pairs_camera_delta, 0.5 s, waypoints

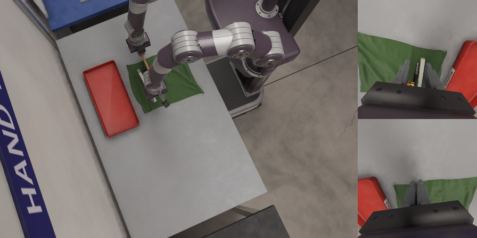R -176 -311 1512, 0 23 97, 91 -39 9, 8. L -97 -104 1464, 2 22 98, -92 38 -7, 39. Base. Camera 1462, -1 -22 -98

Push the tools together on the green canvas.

R: position x=-35 y=-85 z=+18 rotation rx=+0.5 ry=-0.2 rz=+0.7 grip=-8 | L: position x=-20 y=-54 z=+12 rotation rx=-0.2 ry=-0.2 rz=-0.7 grip=+23 | base forward=+0 left=+0 turn_left=+0.0
